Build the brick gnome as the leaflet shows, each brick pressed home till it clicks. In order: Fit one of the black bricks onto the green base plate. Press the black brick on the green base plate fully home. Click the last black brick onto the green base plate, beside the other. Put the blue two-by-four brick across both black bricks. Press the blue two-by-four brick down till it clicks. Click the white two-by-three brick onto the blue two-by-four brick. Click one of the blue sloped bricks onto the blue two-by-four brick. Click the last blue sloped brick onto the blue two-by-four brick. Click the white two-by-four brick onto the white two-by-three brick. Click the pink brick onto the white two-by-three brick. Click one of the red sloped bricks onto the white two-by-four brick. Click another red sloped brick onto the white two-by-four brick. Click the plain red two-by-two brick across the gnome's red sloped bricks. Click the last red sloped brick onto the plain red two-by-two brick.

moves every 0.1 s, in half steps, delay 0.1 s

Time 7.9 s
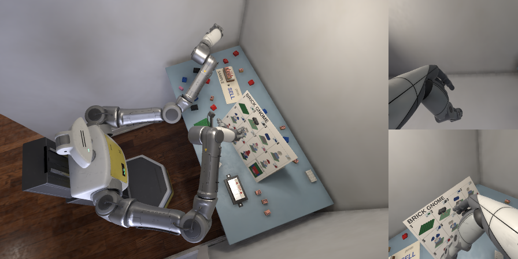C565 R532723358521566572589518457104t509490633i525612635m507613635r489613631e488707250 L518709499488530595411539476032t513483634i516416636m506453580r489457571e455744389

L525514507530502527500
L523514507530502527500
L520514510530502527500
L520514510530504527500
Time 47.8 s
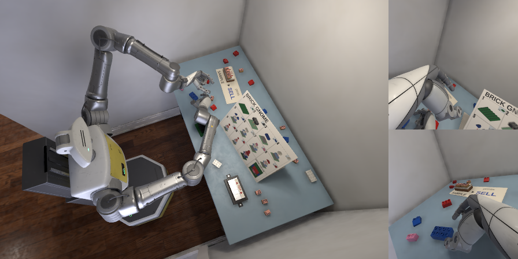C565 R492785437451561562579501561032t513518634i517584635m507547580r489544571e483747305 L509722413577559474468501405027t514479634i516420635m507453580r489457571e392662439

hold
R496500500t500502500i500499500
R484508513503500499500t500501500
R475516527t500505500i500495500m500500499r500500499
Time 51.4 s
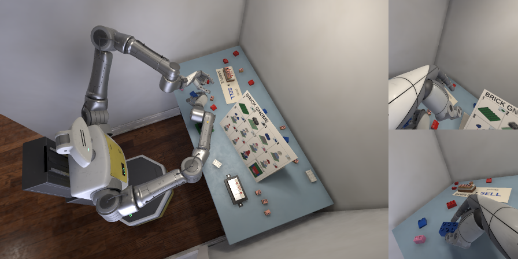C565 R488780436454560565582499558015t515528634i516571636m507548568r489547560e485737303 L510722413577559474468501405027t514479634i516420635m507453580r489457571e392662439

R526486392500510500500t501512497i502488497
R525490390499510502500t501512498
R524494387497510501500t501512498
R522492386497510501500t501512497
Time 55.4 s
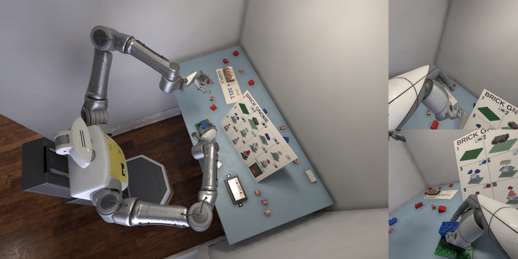C565 R502784386468560573592500540014t515529634i518570635m507548568r489546561e492733256 L510722413577559474468501405027t514479634i516420635m507453580r489457571e392661439

R497512497t504536486
R499518497t504535486
R499524497t504535486
R497526497t504535486
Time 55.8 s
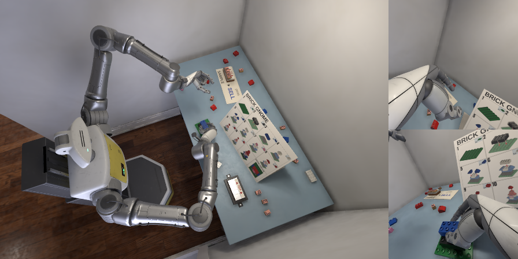C565 R502785386468560574591499540014t515530634i517570635m507549568r488547560e492734255 L509722413577559474468501405027t514479634i516420635m507453580r489457571e392661439

Rt504535486
Rt504534486
Rt504534487
R499518497t503526491i504472489
R499508497t501509498i501490498
R498500499t500499500i499500500e502486507
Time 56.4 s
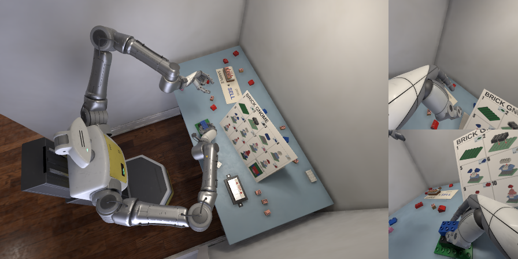C565 R502785386468560574592499540014t515530633i518571636m507549568r488547560e492734255 L509722413577559474468501405027t514479634i516420635m507453580r489457571e393661439

R498498499498500499500i499500500
Ri500501500
Rt500500499
R496492499t500498500i500502500
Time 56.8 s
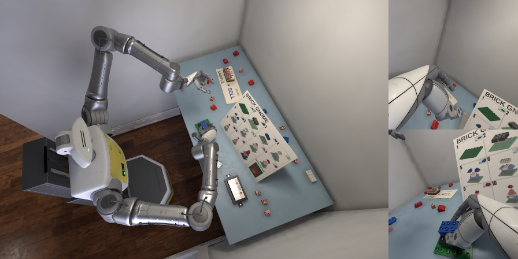C565 R502785386468560573592499540018t515527634i517573636m507549568r488547560e492733256 L510722413577559474468501405027t514479634i516420635m507453580r489457571e392662439

R496470499501500498500t499494500i500506499m500499504r500499503
R502448501502500494500t499494500i499507499m500498507r501497506
R523456513504500489500i499505500m500498508r501497507
R543482523506500485500t500499500m500500507r500498507
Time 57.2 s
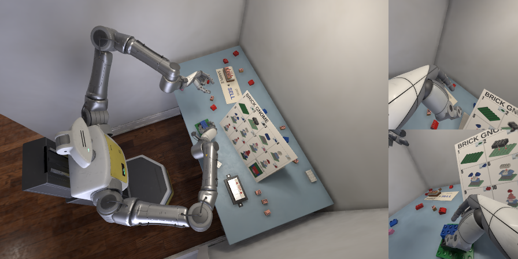C565 R502778387470561574592497540025t514522633i517580635m507547573r489544565e492729256 L510722413577559474468501405027t514479634i516420635m507453580r489457571e392662439

R536504518m500500505r500500505
R515514506t500500501
R501518498503500499500m499500502
R497522497r500500501
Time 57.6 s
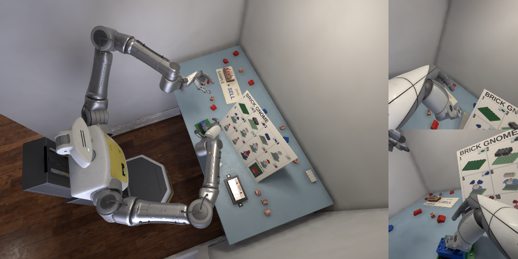C565 R509780390473561575591491540026t514521634i516581636m507547579r489544571e492731258 L510722413577559474468501405027t514479634i516420635m507453580r489457571e392662439

R499522497m500500501
R499528497
R500528500
R502528501t499496501
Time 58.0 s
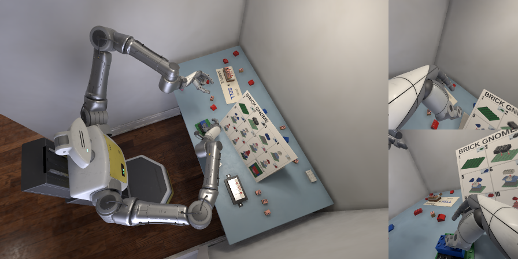C565 R508781389472559576591491541023t514525633i516581636m507547580r489544571e492733258 L509721413577559474468501405027t514479634i516420635m507453580r489457571e392662439

hold
Rt499494501
R504524501t499493501
R504512501t499492501
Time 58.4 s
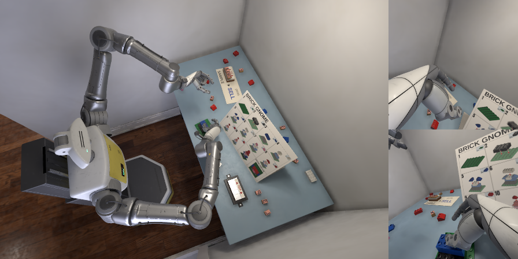C565 R508781389472559576591492541023t514525633i516581636m507547580r489544571e492732258 L509722413577559474468501405027t514479634i516420635m507453580r489457571e393662439

R504498501
R502478501t499492501
R499456497500502494500
R501424492502502488500t500499501
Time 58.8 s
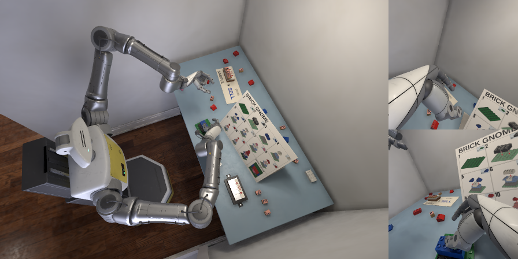C565 R509779390473560575591491540030t513518634i516581636m507547580r489544571e492729258 L510722414577559474468501405027t514479634i516420635m507453580r489457571e392662439

R506406483505502482500t501503500e495448479
R514398480504502478500t501504500e493444474
R518398475505502476500e491446473
R520400476504502478500e489448472
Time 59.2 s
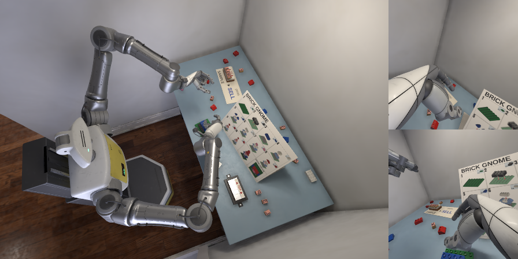C565 R511760387482561577590479538028t514520635i516581636m507547580r489544571e491719252 L509722413577559474468501405027t514479634i516420635m507453580r489457571e392662439

R518398475506502479500e489452474
R518398475504502478500e487452473
R518398475505504476500e485452477
R520398476505504476500
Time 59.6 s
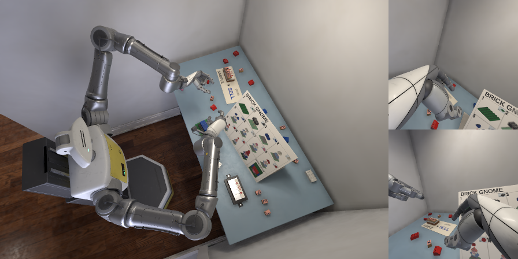C565 R516739382493561579586464536027t514521635i516581636m507547580r489544571e488709246 L510722413577559474468501405027t514479634i516420635m507453580r489457571e392662439

R518400475506502479500
R518402475506502479500
R518410477505502481500 L498500495t500502500i500498500
R513426483504502484500 L495512481500502500500t500504500i500496500
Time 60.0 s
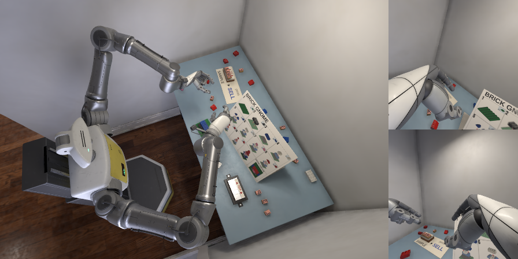C565 R521719377504558582580449533027t514521635i516581636m507547580r489544571e484699242 L510722413577559474468501405027t514479634i516420635m507453580r489457571e392662439

R509446487502502490500 L493526463500504500500
R505472493500502494500 L491542439500506500500
L490554421500508500500e552502471
L489564412499510502500e560504465
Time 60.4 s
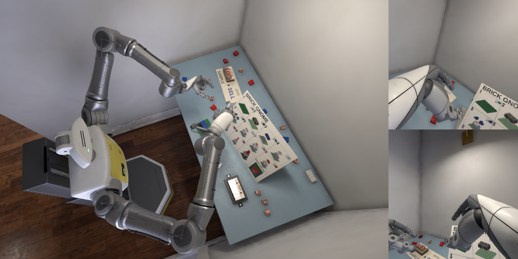C565 R523710375508557582577444531027t514521635i516581636m507547580r489544571e483696241 L508728404576559472465501406032t513483634i516416635m507453580r489457571e398662435

L490566410499512502500e566510463
L491568411499512502500e571518461
L493568412500512500500e577524457
L497568413500512500500e578530453
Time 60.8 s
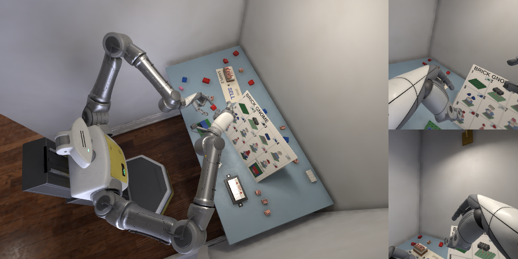C565 R523710375509557582577444531027t514521635i516581636m507547580r489544571e483696241 L507742386573559466458500409032t513483634i516416635m507453580r489457571e412664427

L497570413500512500500e579536451
L499570414499510502500e578540448
L499568414499510502500e575544445
L499568414500512500500e572548442
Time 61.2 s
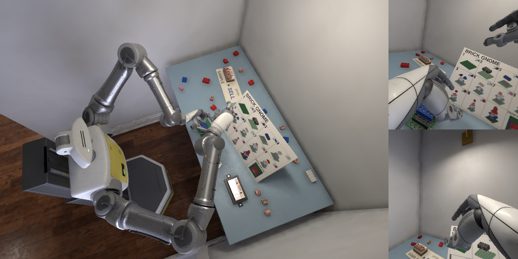C565 R523710375509557582577444531027t514521635i516581636m507547580r489544571e483696241 L507757368570560461451500413032t513483634i516416635m507453580r489457571e428672416

L497568413500512500500e568552440
L497568413500512500500e564556439
L499566414500510500500e559558437
L502564417498510499500e552556437
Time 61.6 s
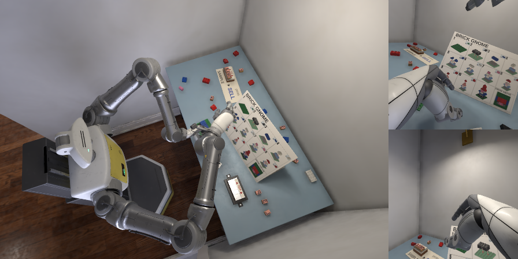C565 R523710375509557582577444531027t514521635i516581636m507547580r489544571e483696241 L507771350566560455444500417032t513483634i516416635m507453580r489457571e440682403

L506560423497510501500e546558443
L514546441500508500500
L519532462
L513516483500502500500
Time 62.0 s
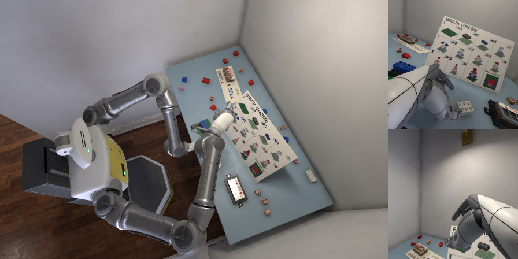C565 R523710375509557582577444531027t514521635i516581636m507547580r489544571e483696241 L509782335563560452439500421032t513483634i516416635m507453580r489457571e448692393

hold
L499496502
hold
hold
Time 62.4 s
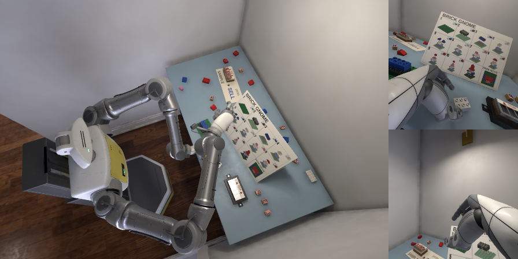C565 R523710375509557582577444531027t514521635i516581636m507547580r489544571e483696241 L510784334563560451439500421032t513483634i516416635m507453580r489457571e448692393

hold
L497498503
R497498503 L496498505
hold
hold
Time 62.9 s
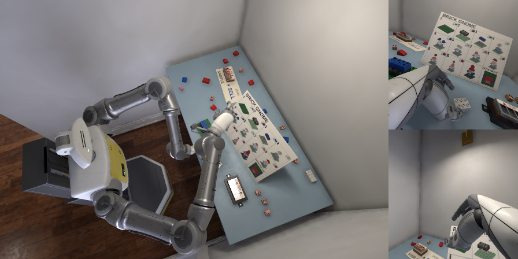C565 R523710375508557582577444531027t514521635i516581636m507547580r489544571e483696241 L510784334563560451439500421032t513483634i516416635m507453580r489457571e448692393

hold
L513512488t501497500i500502500
L528526477t500498500i500501500
R497500501 L534530472t500493499i500505499m500500499r500500499
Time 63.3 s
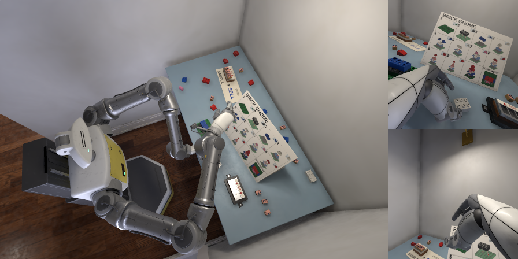C565 R523710375509557582577444531027t514521635i516581636m507547580r489544571e483696241 L512785333563560451439500421030t513481634i516417635m507453580r489457571e450695391

L528524477t500499500i500501500m500500501r500499500
L519516484t501496500i500504500m500500501r500499500
L511510489r500500501
L504504495i500504500r500501500
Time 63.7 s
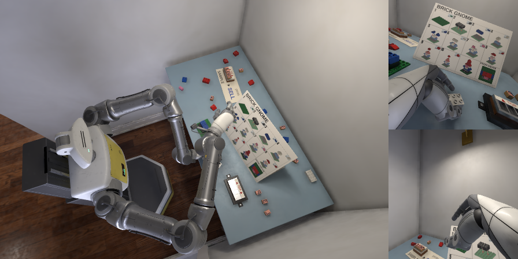C565 R523710375509557582577444531027t514521635i516581636m507547580r489544571e483696241 L518790328563560451439500421025t514477634i516420635m507453580r489456571e452700387

Lt500497500i500503500m500500499
Lt501491498i501509498m500500497r500500497
Lt500498500i499501500m500499500r500499500
Lt500497501i499502501m500500501r500500501
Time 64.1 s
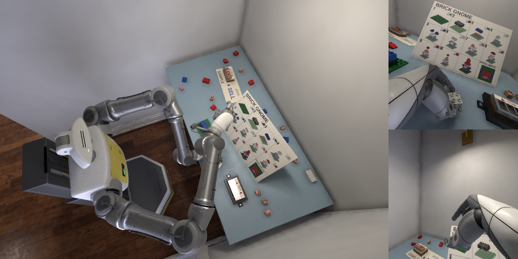C565 R523710375508557582577444531027t514521635i516581636m507547580r489544571e483696241 L519791328563560451439500421016t515472633i517426634m507453578r489457570e452701387

Lt500498500i500502500r500500501
Lt501489498i502511498m500500497r500500497
Lt501482495i502518495m500500496
Lt502483496r500500497
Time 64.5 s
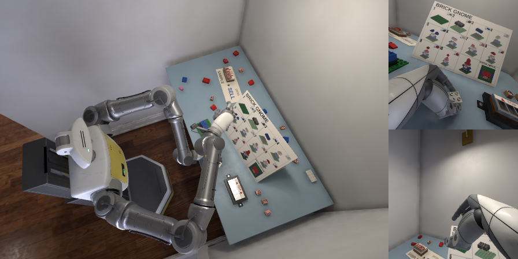C565 R523710375508557582577444531027t514521635i516581636m507547580r489544571e483696241 L519791328563560451439500421014t515470634i517427635m507453578r489456569e452701387

Lt501484496m500500497r500500497
Lt501484495m500500497r500500497
Lt501483495m500500497r500500497
Lt501484495m500500497r500499497
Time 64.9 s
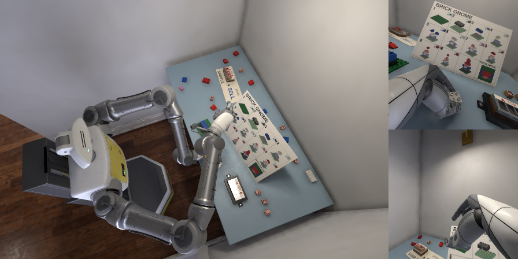C565 R523710375508557582577444531027t514521635i516581636m507547580r489544571e483696241 L519791328563560451439500421013t515470634i516427635m507453574r489456565e452701387

Lt501484496m500500497r500499497
L497494501t501484496m500500497r500499497
L497476501t501484496m500500497r500499498
L497454503501498498500t501484495m500499498
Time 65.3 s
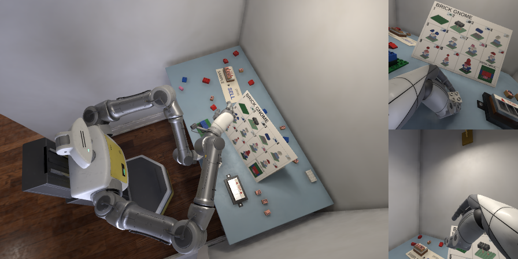C565 R523710375508557582577444531027t514521635i516581636m507547580r489544571e483696241 L519790328563560451439500421014t515470634i516427635m507453570r489455562e452700387

L489438517501486498500t501484495m500499498r500499499e484454502
L480436535500474500500t501484495m500499499e482452502
L472444549500466500500t501484496e483460506
L471458559500464500500t501484496e486472508
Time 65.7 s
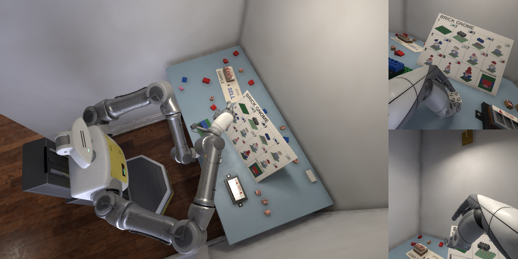C565 R523710375508557582577444531027t514521635i516581636m507547580r489544571e483696241 L516779333569560459449500414014t515470634i516427635m507452568r489454560e448690388

L468472567500462500500t501484496
L469480569500462500500t501484495
L466490571500462500500t501484495
L466494571499462502500t501484495
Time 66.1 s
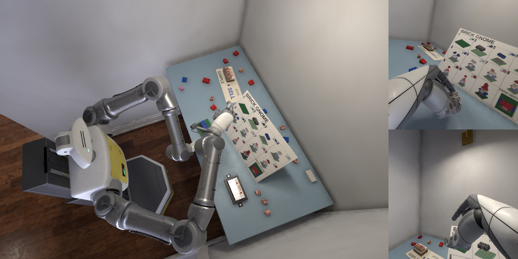C565 R523710375508557582577444531027t514521635i516581636m507547580r489544571e483696241 L511773347577560477472500404014t515470634i516427635m507452568r489454560e446687391

L466496571501460503500t501484496
L468498571502460501500t501484496
L468498573500460500500t501484496i503516496
L468498573500460500500t501484496
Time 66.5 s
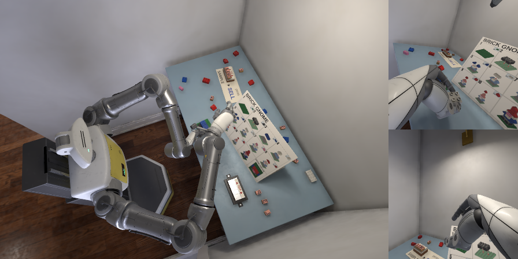C565 R523710375508557582577444531027t514521635i516581636m507547580r489544571e483696241 L504773362580561499498500400014t515470634i516427635m507452568r489454560e445687395

L468496573500460500500t500484496
L470496572500462500500t500484496
L473498569500462500500t501484496
L479504565502464501500t501484495e501512520
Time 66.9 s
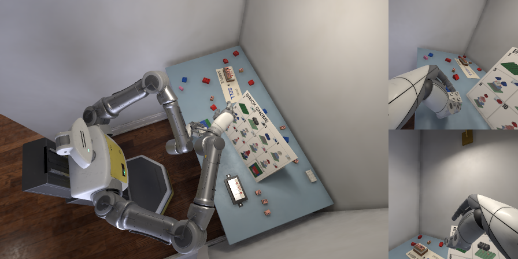C565 R523710375509557582577444531027t514521635i516581636m507547580r489544571e483696241 L498772377577561519525499403014t515470634i517427635m507452568r489454560e445689400

L495514547502472501500t501484495
L509524527500482500500t501484495
L511520511t501484496
L504510506t501484496
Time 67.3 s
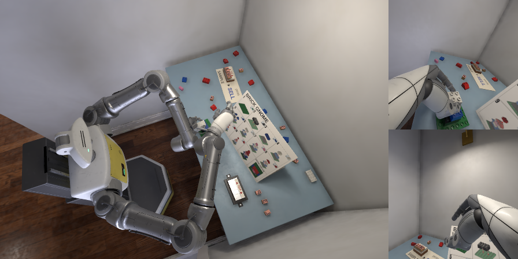C565 R523710375509557582577444531027t514521635i516581636m507547580r489544571e483696241 L498776386572561532541500409014t515470634i517427635m507452568r489454560e446693401

Lt501484496
Lt501484496
Lt501484496
L498498499t501484496
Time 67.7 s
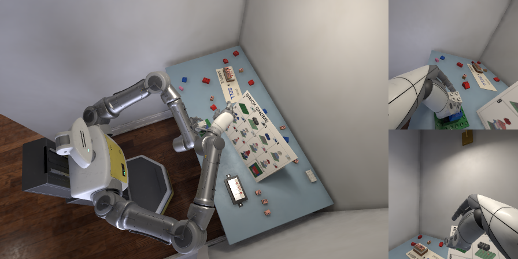C565 R523710375509557582577444531027t514521635i516581636m507547580r489544571e483696241 L498776386572561532541500409014t515470634i517427635m507452568r489454560e446693401

Lt501484495
Lt501484495
L502500501498498499500t501482495i502518495
L507504503497494501500t501480494i502519494
L509508504497492501500t501479494i502520494
L505510504t501480494i503520494
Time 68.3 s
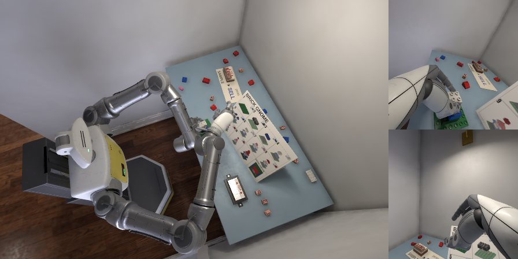C565 R523710375509557582577444531027t514521635i516581636m507547580r489544571e483696241 L500777386571561534543499410014t515469634i516427635m507452568r489454560e447694401

L500508504t501480494
L498504506498500499500t501481494i503519494
L497502503t501481494
L497504501t501481494
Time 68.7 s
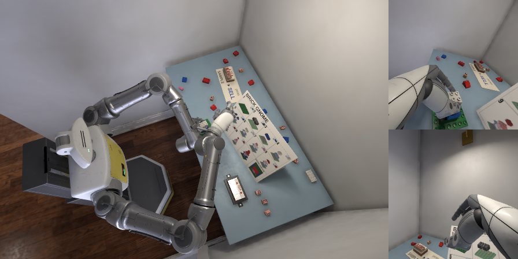C565 R523710375509557582577444531027t514521635i516581636m507547580r489544571e483696241 L500779387571562534545498411014t515469634i516427635m507452568r489454560e447695402

Lt502472490i505527490
L497504501t502470489i505529489
L497506501t503469488i505530488
L497508501t503469488
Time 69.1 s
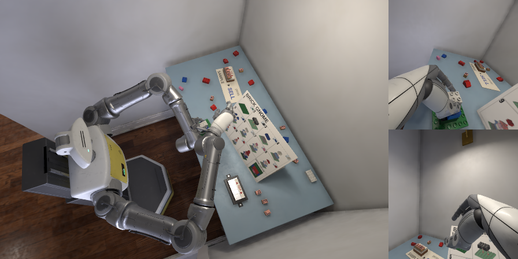C565 R523710375509557582577444531027t514521635i516581636m507547580r489544571e483696241 L500779387571562534545498411013t515469634i517428635m507452568r489454560e447696402

L499510502t503469488i503531488
L499512502t503470488
L497514501t504470488i496531487
Lt504470489
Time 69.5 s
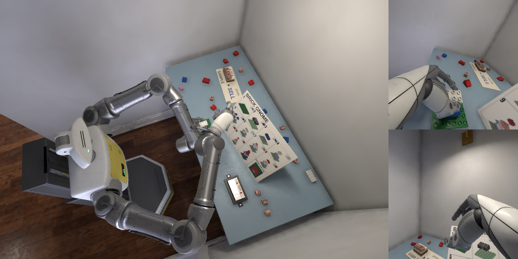C565 R523710375509557582577444531027t514521635i516581636m507547580r489544571e483696241 L500780387571561534545498411012t516467633i524427636m507452568r489454560e448697401

Lt504472489
L498510499t503471489
Lt503471489
L498506499t501485495i501517495
L498500499t500501500i500501500
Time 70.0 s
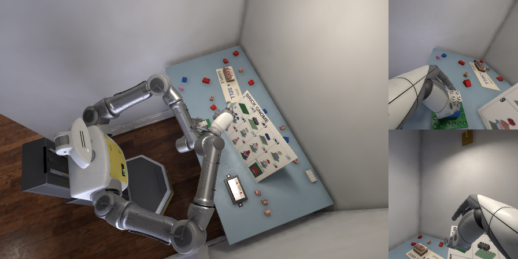C565 R523710375509557582577444531027t514521635i516581636m507547580r489544571e483696241 L500780387571561534544498410012t516467633i518426636m507452568r489454560e448697401

L498498499i500499500
Lt500501500
hold
Lt500501500i500500499
L497486501t499505500i500496500m500500501r500500501
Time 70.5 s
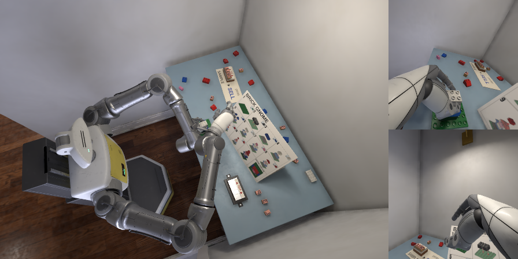C565 R523710375509557582577444531027t514521635i516581636m507547580r489544571e483696241 L500780387571562534545498411016t515469633i518424636m507452568r489454560e448697401

L497464501t498510501i499494500m500501506r500502505
L490452520500494500500t499508501m500502508r500501506e483466511
L476456551499484502500i499499500m500501508r500501506e475454516
L465474581499476502500t499503500i499499500m500500506r500501506e473464532
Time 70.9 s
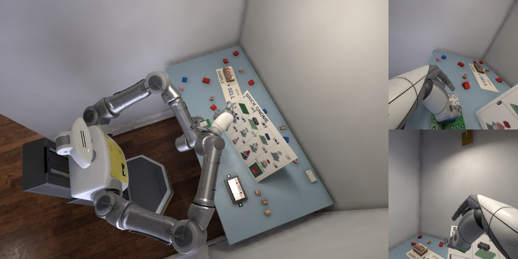C565 R523710375508557582577444531027t514521635i516581636m507547580r489544571e483696241 L499774389570562536547498412026t514478634i517418636m507453575r489455566e444690403

L459492596499470504500t499504500i499498500
L455506600500468504500m500500502
L457510601499468504500m500500501r500500501
L456510599499468504500m500500501
